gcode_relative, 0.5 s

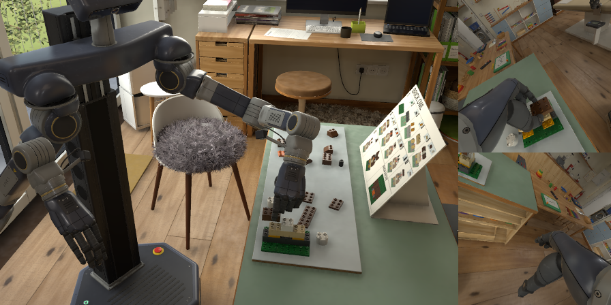R 335 -329 895, 0 0 -100, 100 1 0, 96, tips 15 -12 123, 21 106 124, 4 106 125, -13 107 122, -28 104 102. L 580 80 870, -16 -9 -98, -52 86 0, 15, tips 15 -25 124, 15 -66 125, 6 -44 63, -10 -42 56, -22 -42 51. Base. Camera 1083 -692 1601, -56 65 -51, 76 65 0

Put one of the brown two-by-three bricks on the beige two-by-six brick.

T2 G91 G1 X2.9 Y-0.2 Z-14.5 A0.0 B0.1 C0.5 S0.3
